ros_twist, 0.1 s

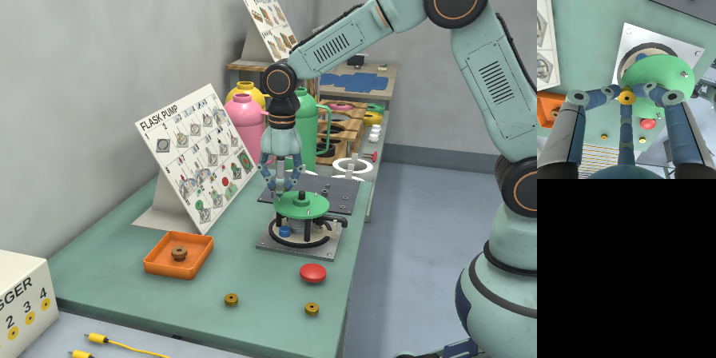R 465 -6 118, 1 -1 -100, -97 26 -1, 20, tips 0 -18 146, 16 9 146, -16 9 146. Base. Camera 222 915 568, 26 -87 -41, -96 -29 1

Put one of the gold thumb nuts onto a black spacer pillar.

twist: {linear: {x: 0.004, y: 0.000, z: -0.034}, angular: {x: 0.00, y: 0.00, z: 0.00}}
gripper: {position: 0.005}
thumb: {thumb_x: 0.000, thumb_y: 0.000, thumb_z: 0.000}
index: {index_x: 0.000, index_y: 0.000, index_z: 0.000}
middle: {middle_x: 0.000, middle_y: 0.000, middle_z: 0.000}
cmd_vel: {linear: {x: 0.000, y: 0.000}, angular: {z: 0.00}}
